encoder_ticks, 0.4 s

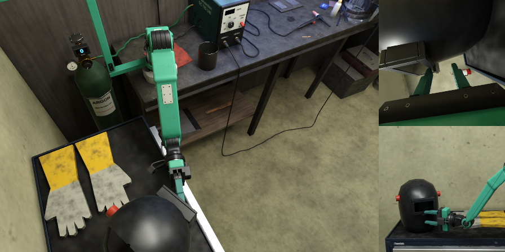R joints 18 55 92 -57 90, 687 -229 111, 95 -32 0, 0 0 -100, 44. Camera 908 -338 854, -51 29 -81, 47 88 2
2257,2674,3093,1399,3072,44

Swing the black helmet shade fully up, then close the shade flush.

2257,2539,3255,1487,3073,84
